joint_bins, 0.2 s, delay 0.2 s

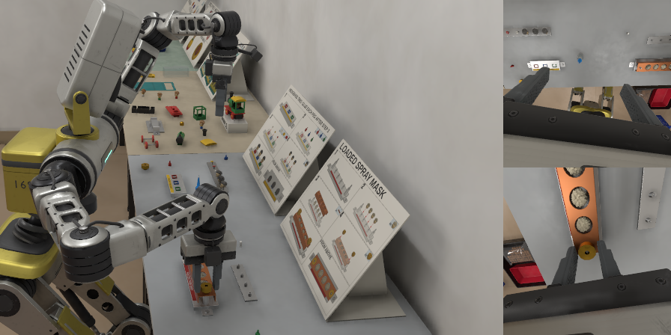R joints 102 65 -96 116 -83 92 -60, 389 -275 59, 0 0 -100, 94 34 0, 31. L joints 155 24 -122 82 -35 102 -134, 380 136 338, 0 0 -100, 0 -100 0, 110. Torso joints 272. Base. Camera 451 -1409 864, 1 91 -41, 100 2 7

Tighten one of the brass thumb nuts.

123 129 134 128 127 130 45 73 128 128 128 128 128 128 128 255 128 128 128 128
